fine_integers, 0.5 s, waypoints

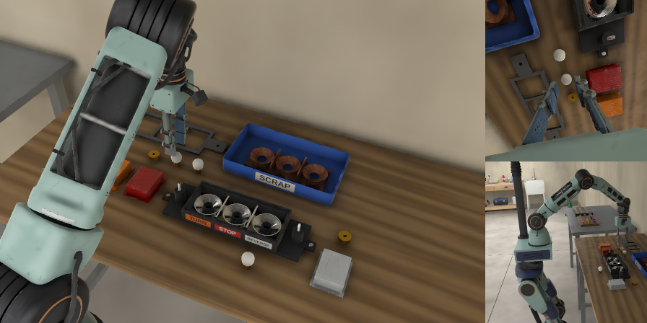R 586 118 938, 0 1 -100, -100 1 0, 37. Base. Camera -139 -317 1660, 69 25 -68, 38 -93 4
58576,11823,93840,-22005,22258,140,3676,0,0,0

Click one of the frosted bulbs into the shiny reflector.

58541,11740,90260,-21968,22277,144,3676,7,4,3
